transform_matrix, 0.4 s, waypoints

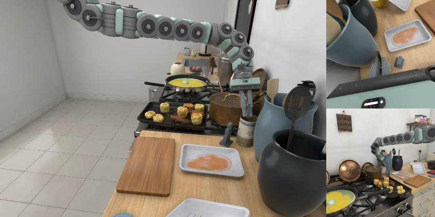R 799 -52 144, 10 -60 -79, -99 4 -15, 10. Base. Camera 567 -799 503, -13 89 -43, 99 14 0
matrix: -0.118 -0.988 0.096 0.799 -0.796 0.036 -0.604 -0.052 0.594 -0.148 -0.791 0.144; gripper: 0.010
base: 0.000 0.000 0.000

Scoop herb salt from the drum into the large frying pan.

matrix: -0.107 -0.990 0.094 0.800 -0.856 0.043 -0.516 -0.047 0.506 -0.136 -0.852 0.139; gripper: 0.000
